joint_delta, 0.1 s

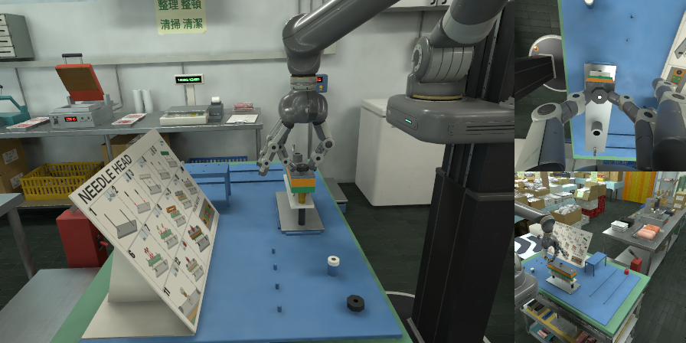R joints -85 54 -80 129 -96 -72 165, 439 147 193, 0 0 -100, 100 3 0, 25, tips 0 -26 176, 30 97 176, 0 22 178, -30 100 175. Torso joints 884. Base. Camera 541 902 458, 1 -94 -35, -100 0 -3

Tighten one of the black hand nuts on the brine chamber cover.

R502500500500500500498502t500498500i500500500m500502500r500500500 B500500500
